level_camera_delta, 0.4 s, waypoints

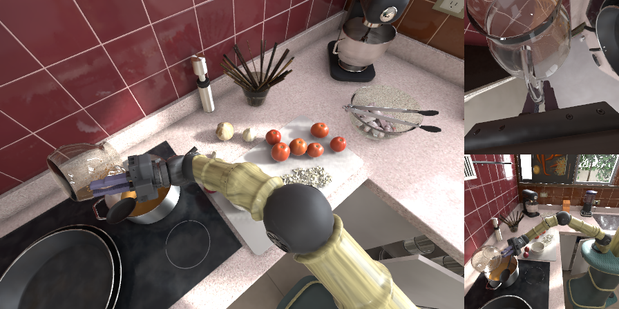R -329 422 179, -90 -26 -35, -10 90 -42, 11. Camera 1602, -5 85 52, 100 6 0

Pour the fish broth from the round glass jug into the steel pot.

R493520475536496485490
